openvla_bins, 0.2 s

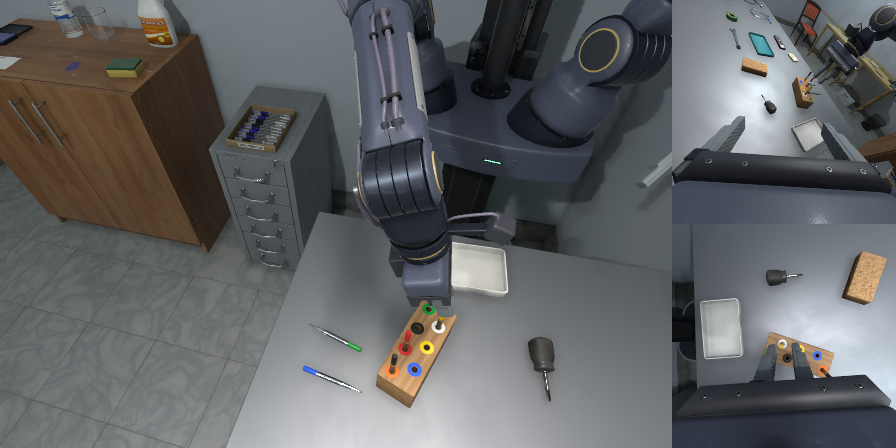R 149 103 544, 38 66 65, -20 74 -64, 22. L 475 -18 540, -72 69 10, -67 -72 18, 110. Camera 632, -3 -66 -75

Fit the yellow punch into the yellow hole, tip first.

132 129 134 128 124 126 50 128 128 128 128 128 128 255
